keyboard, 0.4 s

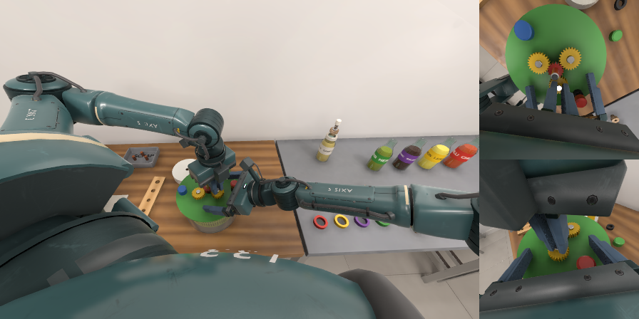R -64 442 300, -82 46 33, 37 -2 93, 110. L -64 425 300, 1 100 0, 74 -1 67, 10. Base. Head 34 46. Camera 1413, 0 72 70, 100 0 0

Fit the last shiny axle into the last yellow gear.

R> f4 L> f11 x9
